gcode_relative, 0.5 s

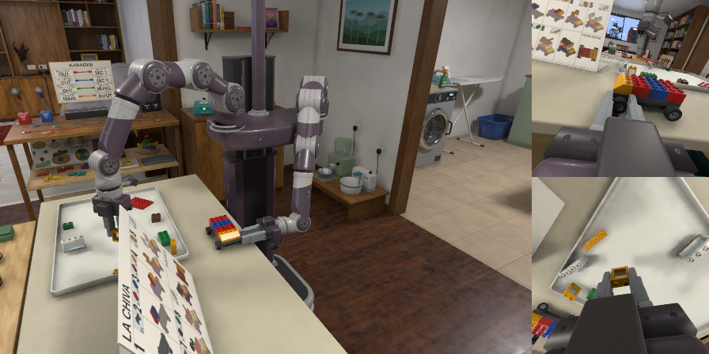R 228 -624 94, 0 -1 -100, -66 -75 1, 31. L 326 -259 22, -2 -100 1, -100 1 -1, 27. Base. Camera 1192 -639 662, -80 43 -41, 47 88 1

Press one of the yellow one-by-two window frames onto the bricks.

T1 G91 G1 X14.4 Y135.5 Z11.9 A0.2 B-0.3 C-24.4 S0.2
T2 G91 G1 X0.0 Y0.0 Z0.0 A0.0 B0.0 C0.0 S0.0
